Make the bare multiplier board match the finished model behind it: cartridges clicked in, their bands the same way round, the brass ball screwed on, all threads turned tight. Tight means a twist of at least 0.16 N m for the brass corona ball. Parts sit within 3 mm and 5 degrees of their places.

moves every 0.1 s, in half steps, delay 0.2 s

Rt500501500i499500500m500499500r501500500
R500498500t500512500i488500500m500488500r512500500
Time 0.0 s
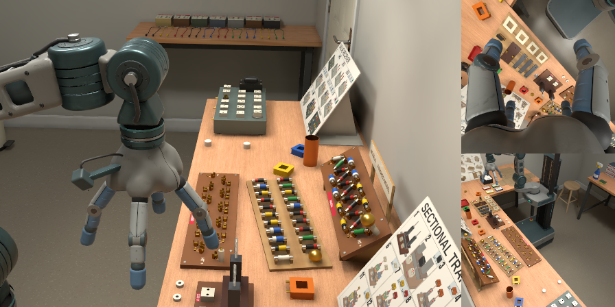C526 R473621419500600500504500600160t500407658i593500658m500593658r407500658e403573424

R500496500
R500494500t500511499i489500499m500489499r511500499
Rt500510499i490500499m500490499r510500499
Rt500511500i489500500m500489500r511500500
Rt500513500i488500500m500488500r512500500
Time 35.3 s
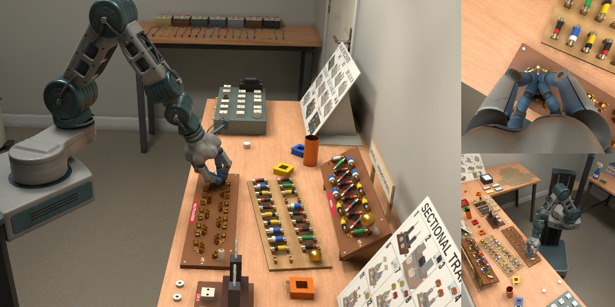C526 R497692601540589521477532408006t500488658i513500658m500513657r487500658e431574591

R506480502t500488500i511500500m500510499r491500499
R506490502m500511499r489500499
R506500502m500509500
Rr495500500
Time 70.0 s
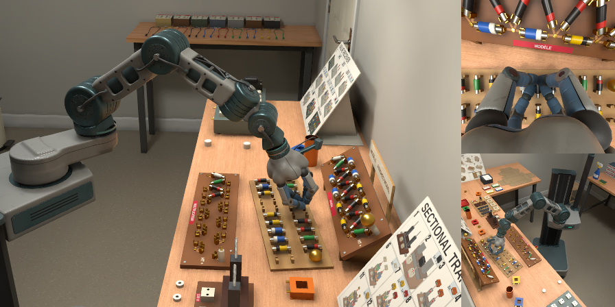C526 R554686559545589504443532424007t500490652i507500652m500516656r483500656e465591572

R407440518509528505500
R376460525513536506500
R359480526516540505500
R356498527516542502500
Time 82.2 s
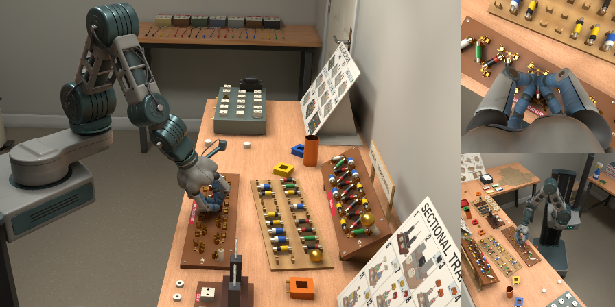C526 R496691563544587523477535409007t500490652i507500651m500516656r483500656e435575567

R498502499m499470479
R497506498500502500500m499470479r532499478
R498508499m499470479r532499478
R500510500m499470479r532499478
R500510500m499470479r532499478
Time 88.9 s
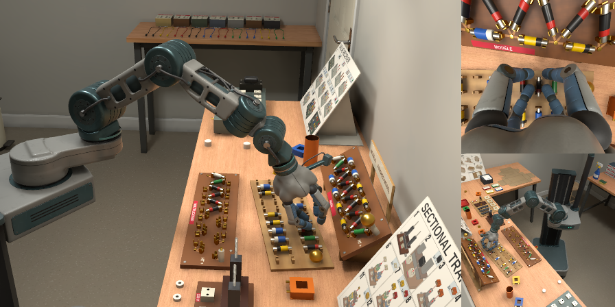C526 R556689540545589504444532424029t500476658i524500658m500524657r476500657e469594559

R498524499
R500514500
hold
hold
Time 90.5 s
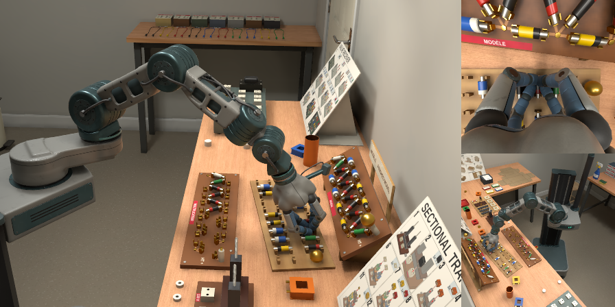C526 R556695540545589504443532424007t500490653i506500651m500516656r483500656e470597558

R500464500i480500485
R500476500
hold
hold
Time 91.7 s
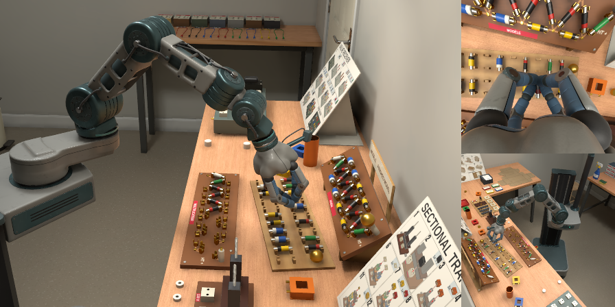C526 R540674541543590497449522417008t500490653i506500651m500516656r483500656e456582566

R352522503507474501500
R358540505522472497500
R391562503528474497500
R426578503525480497500
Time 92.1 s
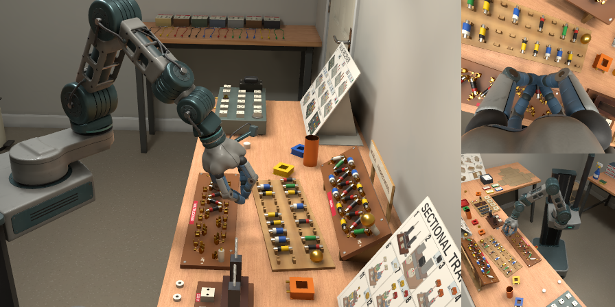C526 R509675543544590503464520409008t500490653i506500651m500516656r483500656e436572573

R460568502517488498500
R484546500508494499500
R496526502
R499514502
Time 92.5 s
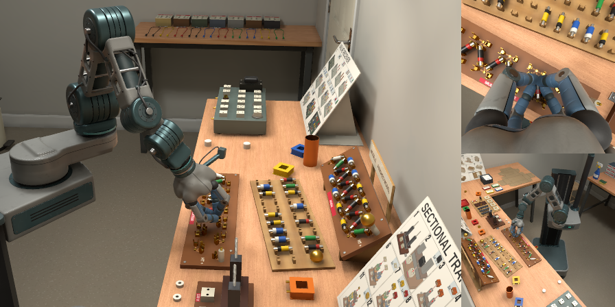C526 R495689544545587521476535409008t500490653i506500651m500516656r483500656e434575559

R500506500
hold
R500500497
R498500499
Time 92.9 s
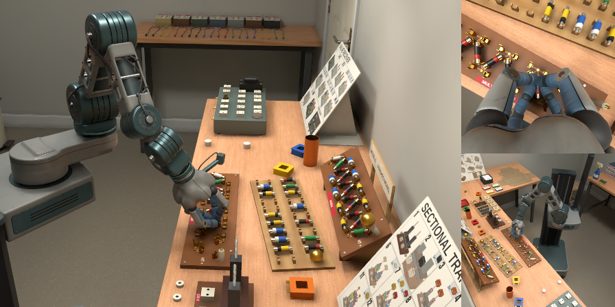C526 R495692544544587522476535409008t500490653i506500651m500516656r483500656e436577556

hold
R500502500
R498506499
R498508499
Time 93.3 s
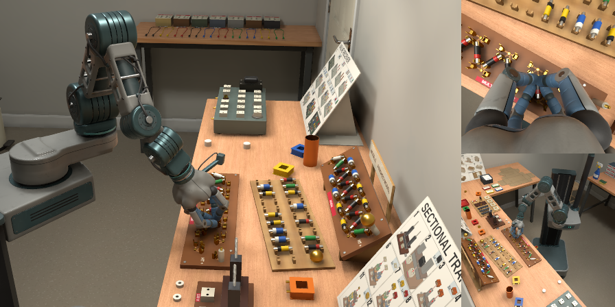C526 R495692544544587522476535409008t500490653i506500651m500516656r483500656e436577556

R498508499r532500478
R500510500
R500512500
Rm500470480
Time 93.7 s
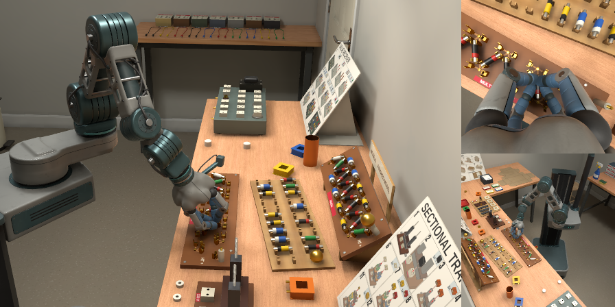C526 R494693544544587522476535409008t500490653i506500651m500516656r483500656e436577555

hold
hold
R500504500t500508495i489500493m500484491r517500490
R500500500t500500499i501500500m500499500r499500500
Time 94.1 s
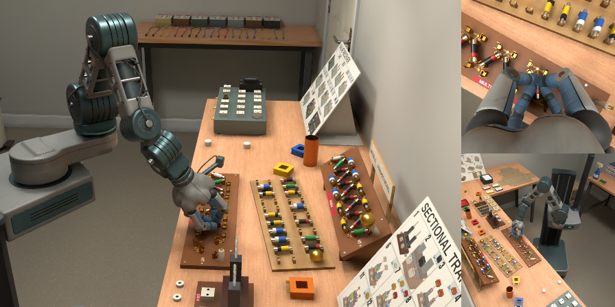C526 R494693544545587522476535409008t500490653i506500651m500516656r483500656e437578554

Rt500498500i502500500m500502500r498500500
R498498499t500496500i504500500m500504500r496500500
R492482497498498506500i503500500
R489468494495496509500
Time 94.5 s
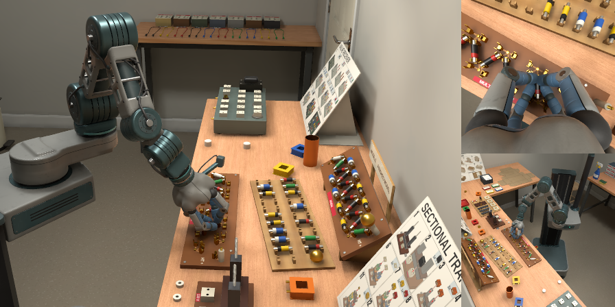C526 R495693544544587522476535409013t500487654i509500651m500518656r480500656e437578555

R492474497495496506500
Rt500495502i507500503m500502500
Rt500493503i510500505m500503501r498500501
Rt500499504i505500506m500497502r503500502
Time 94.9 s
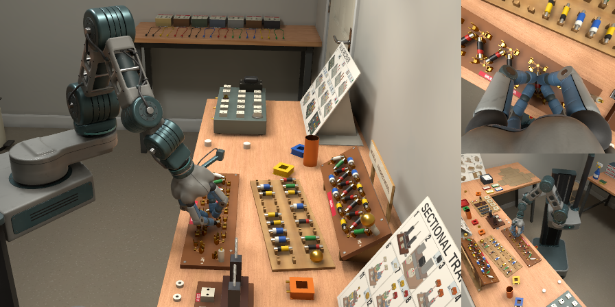C526 R493689543540589521477532408017t500485653i511500651m500521656r478500656e435575558

Rt500507502i496500504m500491501r509500501
Rt500509501m500489501r511500501
Rt500503499i495500498m500494498r506500498
Rt500511494i483500491m500483491r517500491
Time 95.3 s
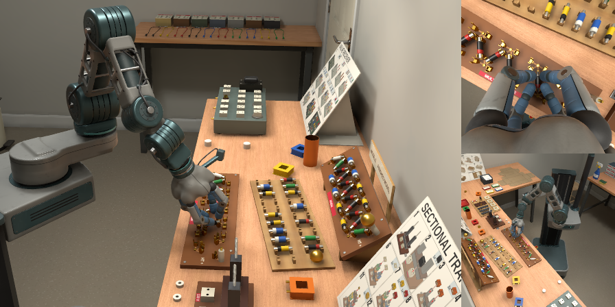C526 R493689543540589521477531408014t500484658i516500658m500517658r482500658e435575559

Rt500504498i493500497m500493497r507500497
Rt500512494i482500490m500482490r518500490
Rt500507497i490500495m500490495r510500495
Rt500501500i498500499m500498499r501500499
Rm500499499
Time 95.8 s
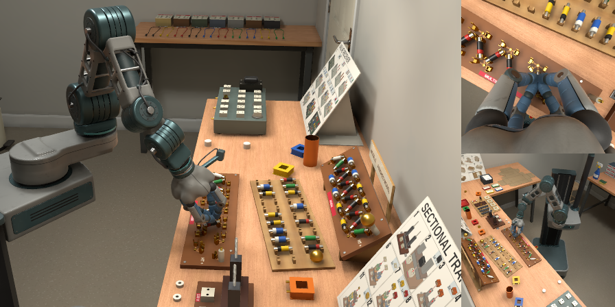C526 R493689543540589521477532408004t500489656i511500656m500511656r489500656e435575559

Ri498500499
Rt500501499r502500499
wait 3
Rm500497499
Rr503500499
hold
Rt500502500
hold
hold
Rt500502499
Rt500501500i499500500m500499500r500500501
R500506500t500502499i497500499m500497499r503500499
R500512500
R502514501t500501500i501500500m500501500r499500500
R502518501t500503499i496500498m500496498r504500498
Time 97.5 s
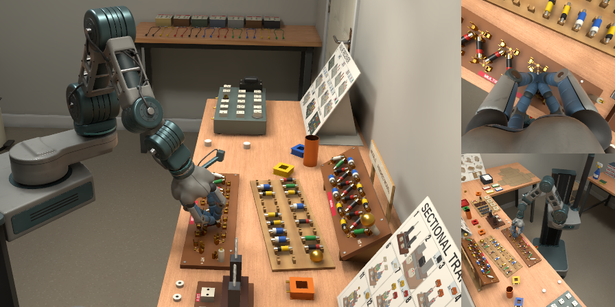C526 R493690543540589521477532408005t500488657i512500657m500512657r488500657e435575558

R504524501
R504526501i496500498r504500499
hold
R504524501
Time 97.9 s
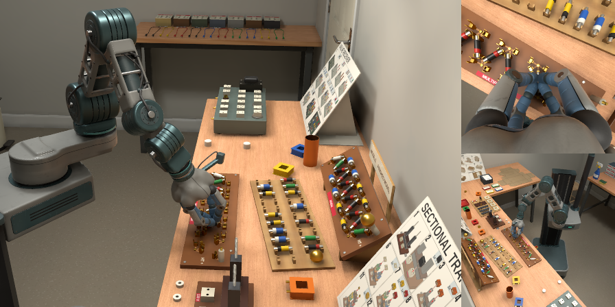C526 R493691543540589521477532408005t500489657i511500657m500512656r488500656e436576557

hold
Rm500496499
R504520501
R504506501
R506486502
R520446503497504500500t500499499i501500499m500500499r500500499
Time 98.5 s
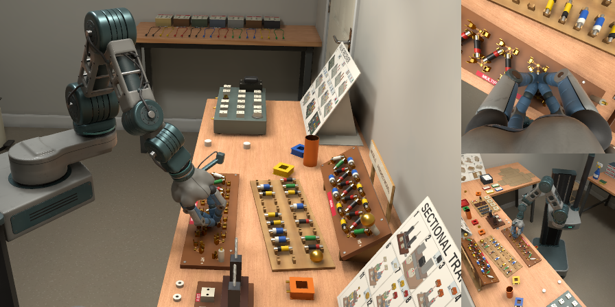C526 R493691543540589520477531408005t500489657i511500657m500512656r488500656e436576557

R539412505490510500500t500492500i508500500m500507500r493500500
R581420510477520500500t500488501i512500501m500511501r489500501
R624446517470528499500t500489501m500511501r489500501
R651470522481530498500t500494500
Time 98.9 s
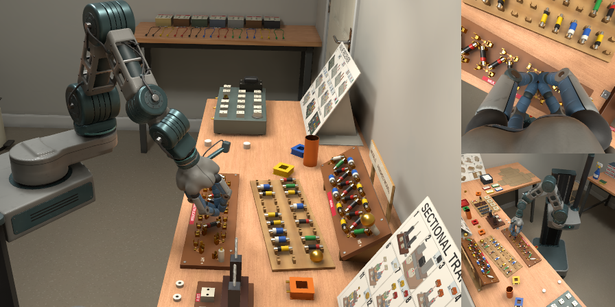C526 R497681543540590516473528408008t500487657i513500656m500513656r487500656e433571565

R655488520497528498500m500503500
R654508515509526495500
R648528513518524494500
R622554510521518493500
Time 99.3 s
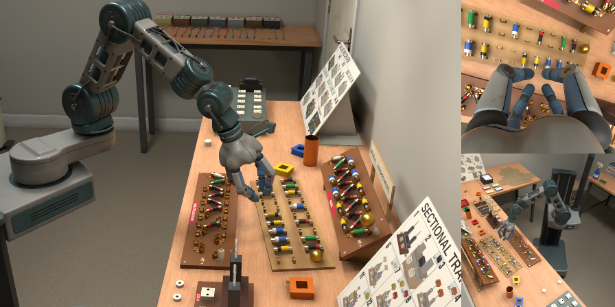C526 R526673547541591497455517412028t500476657i523500658m500524657r476500657e444574573

R592570506518512494500
R552566502509508495500
R522548502505504497500
R503526500502502497500
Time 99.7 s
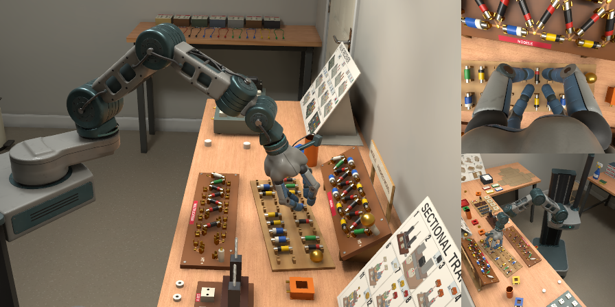C526 R553682549544590503444529423029t500476657i524500658m500524657r476500657e464588566

hold
hold
hold
R503516500500498500500e502514501
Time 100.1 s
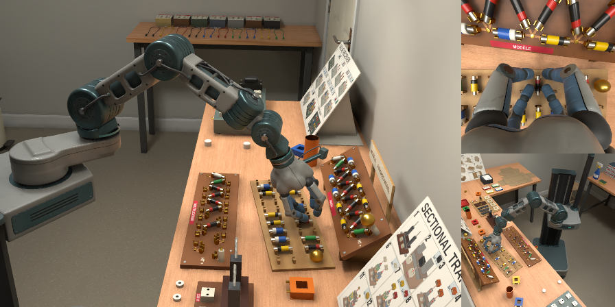C526 R555689549545589504443532425029t500476657i524500658m500524657r476500657e467593565

R503528500500496500500
R502530501
R500524500
R499514502
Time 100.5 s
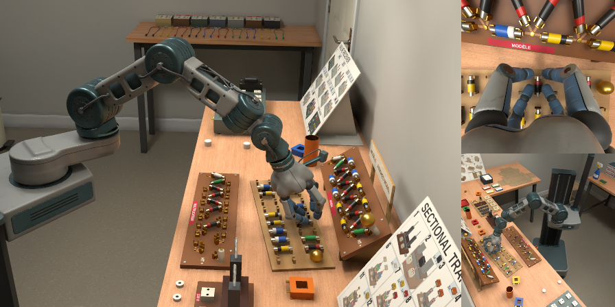C526 R556692549545589504444532424029t500476657i524500658m500524657r476500657e468595565

hold
R500506500
Rt500505501i494500500m500496501r504500501
Rt500505501
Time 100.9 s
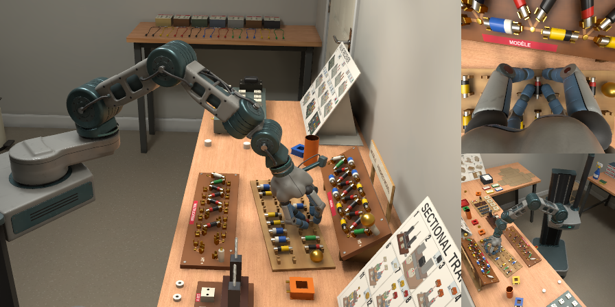C526 R556695550545589504444532423028t500476657i524500658m500523657r477500657e469596564

Rt500505500i494500500m500496501
Rt500502499i498500499m500499500r501500500
Rt500507496i491500495m500491495r509500495
Rt500514492i479500488m500479488r521500488
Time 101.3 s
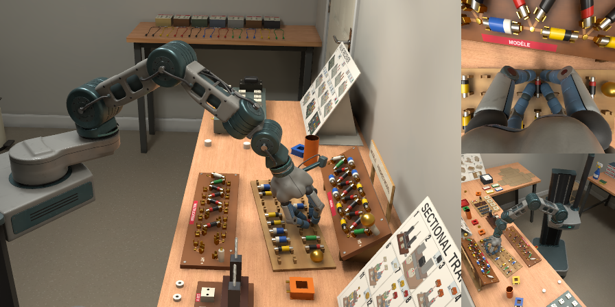C526 R556695549545589504444532423019t500481658i518500658m500519658r480500658e469597564

Rt500520488i470500479m500468479r532500479
Rt500517489i474500481m500467477r533500478
R499500502t500514491m500468478
R499490502i478500484m500469478
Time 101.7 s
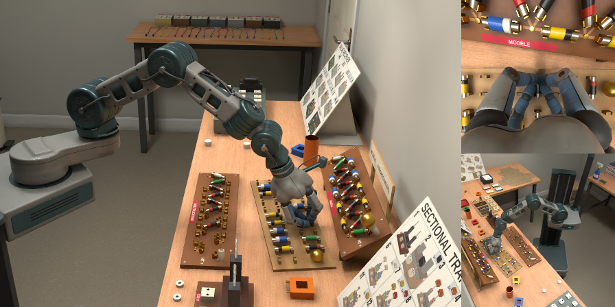C526 R556695549545589504444532423007t500490653i507500652m500517656r482500656e469597564

R500478500
R502468501
R500466500
R500478500
